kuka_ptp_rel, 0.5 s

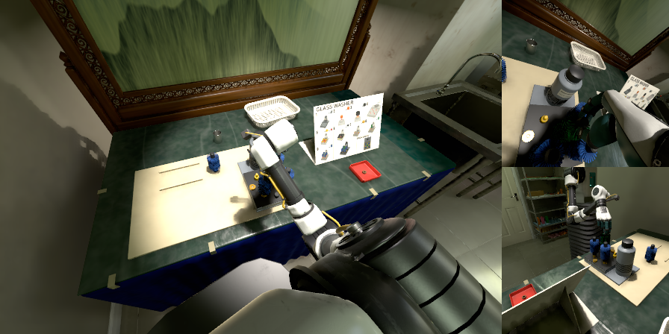R joints 11 21 119 -4 -101 42, 435 -377 229, 0 0 -100, 74 -67 0, 14, tips 15 33 124, 24 61 125, 6 62 125, -10 43 56, -22 42 51. Torso joints 396. Base. Head -32 49. Camera 63 -45 745, 55 -34 -76, -52 -85 0

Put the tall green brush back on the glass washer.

PTP_REL {A1 0.71, A2 -0.07, A3 0.43, A4 -0.01, A5 -1.07, A6 -0.35}
GRIP(46.9)
SET_thumb({thumb_x -0.2, thumb_y -24.8, thumb_z 2.8})
SET_index({index_x 0.5, index_y 20.8, index_z 1.3})
SET_middle({middle_x 0.5, middle_y 20.2, middle_z 1.6})
SET_ring({ring_x 0.4, ring_y -1.2, ring_z 4.8})
SET_little({little_x 0.3, little_y -2.1, little_z 3.7})
